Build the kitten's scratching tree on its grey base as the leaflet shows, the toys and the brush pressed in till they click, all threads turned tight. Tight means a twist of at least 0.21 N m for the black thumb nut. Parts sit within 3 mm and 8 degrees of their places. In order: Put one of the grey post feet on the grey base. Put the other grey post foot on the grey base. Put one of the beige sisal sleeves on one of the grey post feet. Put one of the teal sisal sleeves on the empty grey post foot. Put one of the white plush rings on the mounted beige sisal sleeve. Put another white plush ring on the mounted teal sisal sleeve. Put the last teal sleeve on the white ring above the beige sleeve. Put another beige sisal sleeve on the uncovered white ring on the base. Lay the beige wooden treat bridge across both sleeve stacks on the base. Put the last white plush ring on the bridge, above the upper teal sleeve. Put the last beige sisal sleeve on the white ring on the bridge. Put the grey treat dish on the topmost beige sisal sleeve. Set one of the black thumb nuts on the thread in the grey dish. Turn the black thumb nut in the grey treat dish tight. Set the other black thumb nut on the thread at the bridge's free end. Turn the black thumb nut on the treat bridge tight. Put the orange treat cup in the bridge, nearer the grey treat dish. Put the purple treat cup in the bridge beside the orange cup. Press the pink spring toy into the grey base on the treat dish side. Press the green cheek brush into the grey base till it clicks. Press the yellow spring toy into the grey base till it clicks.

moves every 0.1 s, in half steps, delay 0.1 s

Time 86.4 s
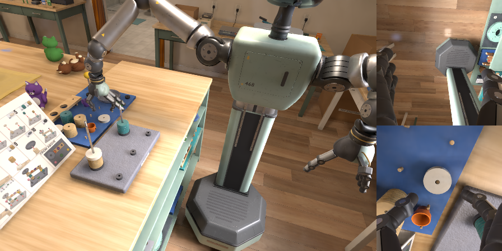C539 R408672488500600500599500511065t500458645i523601631m500541647r477601631e461550515 L621633364500600501405500531126t500576645i523426647m500426647r477426647e689543388

R499550504
R502548502
R502538502
R502526500
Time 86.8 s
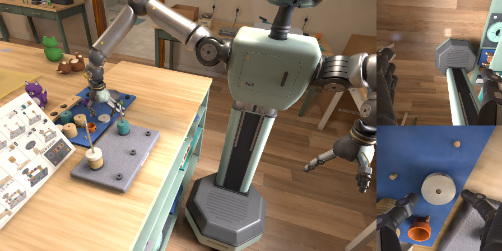C539 R407682489500600500599500511065t500458645i523601631m500541647r477601631e457557514 L621633364500600501405500531126t500576645i523426647m500426647r477426647e689543388

R502512500
hold
hold
hold
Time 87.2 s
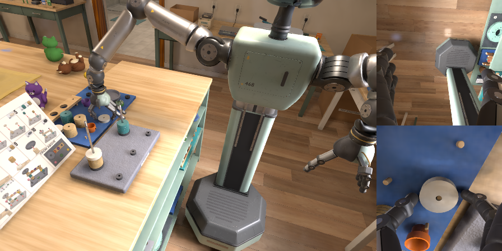C539 R407686489500600500599500511065t500458645i523601631m500541647r477601631e456560513 L621633364500600501405500531126t500576645i523426647m500426647r477426647e689543388

Rt500502500i500502498m500498500
Rt500505500m500495500
hold
Rt500505500m500495500
Rt500505500m500495500
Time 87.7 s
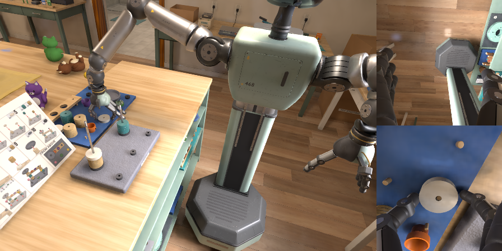C539 R407686489500600500599500511058t500462645i523600632m500538646r477601631e456560513 L621633364500600501405500531126t500576645i523426647m500426647r477426647e689543388

Rt500505500m500495500
Rt500505500m500495500
Rt500505500m500495500
Rt500501500m500495500
Rt500503499r500501499
Rt500506499i500500499m500491499r500499501
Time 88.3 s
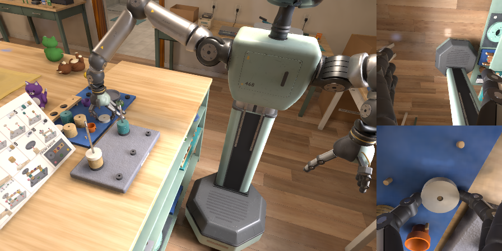C539 R407686489500600500599500511051t500466645i523600632m500535647r477601631e456560513 L621633364500600501405500531126t500576645i523426647m500426647r477426647e689543388

Rt500510498i500497503m500486497r500495504
R504496501t500509498i500494505r500493506
R504482501t500510498i500494504m500486497r500493506
R502464500i500494504r500494505
R497446493i500495503r500494504
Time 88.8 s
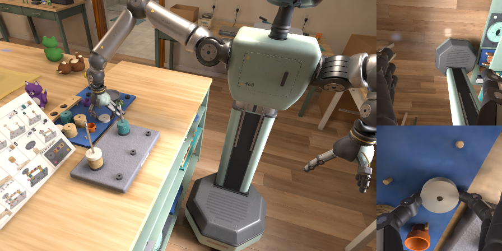C539 R407685489500600500599500511049t500467645i523594636m500533646r477595636e456559513 L621633364500600501405500531126t500576645i523426647m500426647r477426647e689543388

R491436484500502500500i500493504
R482424468500506500500
R475414452500508500500i500493504r500496502
R481410445500508500500i500494503r500495503
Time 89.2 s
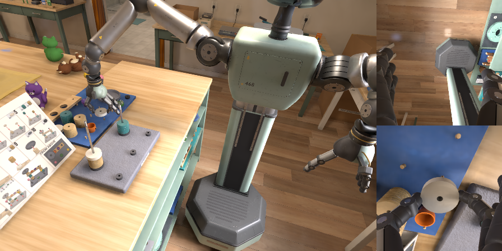C539 R405672485500600500600500509049t500467645i523586641m500533646r477589640e459552513 L621633364500600501405500531126t500576645i523426647m500426647r477426647e689543388

R492410443500508500500
R504404442500510500500i500496502r500495502
R520408443500510500500i500496502
R538414445500510500500
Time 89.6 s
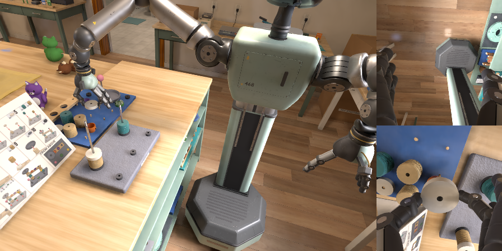C539 R402653472500600500600500503049t500467645i523581644m500533646r477584643e461545508 L621633364500600501405500531126t500576645i523426647m500426647r477426647e689543388

R558424447500510498500r500496502
R577442455500510500500
R592458462500510500500
R599484474498508498500
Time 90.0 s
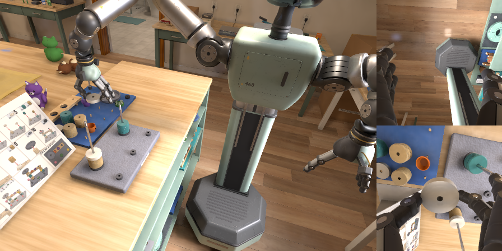C539 R413637460499600500600501495049t500467645i523578645m500533646r477579644e467537508 L621633364500600501405500531126t500576645i523426647m500426647r477426647e689543388

R602504481498506498500
R580522490500506500500
R550530496
R525524499
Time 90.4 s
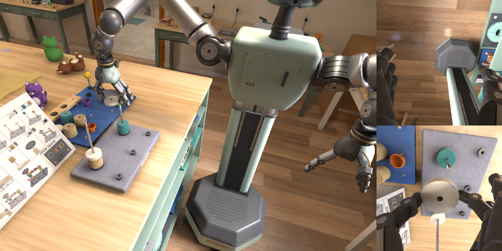C539 R433637456499600500599501489049t500467645i523578645m500533646r477578645e471536515 L621632364500600501405500531126t500576645i523426647m500426647r477426647e689543388

hold
R502498500498500498500
hold
hold
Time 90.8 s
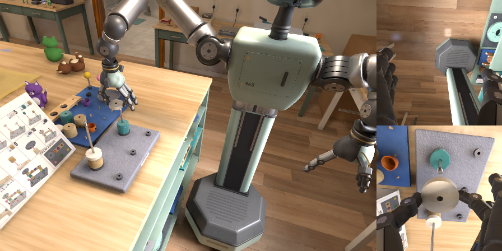C539 R436640455500600500599500489049t500467645i523578645m500533646r477578645e470537516 L621633364500600501405500531126t500576645i523426647m500426647r477426647e689543388

R506502522
R508506539500500502500
R508512539
R508514528
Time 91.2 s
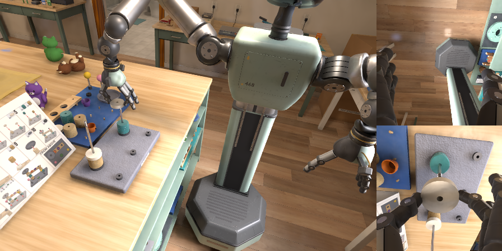C539 R437641459500600500599500489049t500467645i523578645m500533646r477578645e472537519 L621633364500600501405500531126t500576645i523426647m500426647r477426647e689543388

R505514515
R501512504
R502512500
R502508502
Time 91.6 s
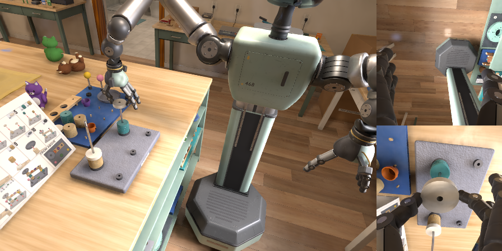C539 R437644463500600499599500489049t500467645i523578645m500533646r477578645e473538521 L621633364500600501405500531126t500576645i523426647m500426647r477426647e689543388

R504504503
hold
hold
hold
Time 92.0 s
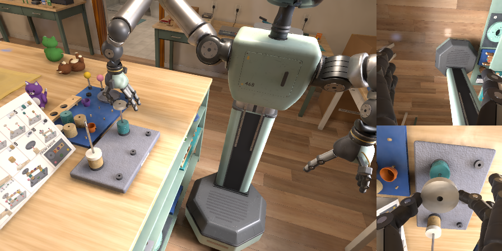C539 R437646463500600499599500489049t500467645i523578645m500533646r477578645e472539521 L621633364500600501405500531126t500576645i523426647m500426647r477426647e689543388

R502516502496500501500
R502536502492500500500
R503546507483500503500
R502548509475500503500
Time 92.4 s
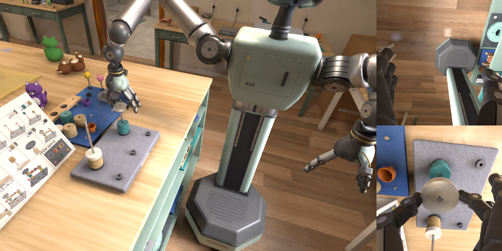C539 R437650463499600497599500489049t500467645i523578645m500533646r477578645e471541523 L621633364500600501405500531126t500576645i523426647m500426647r477426647e689543388

R503550507469500504500
R503550507467500503500
R505548507469500504500
R503546505472500504500
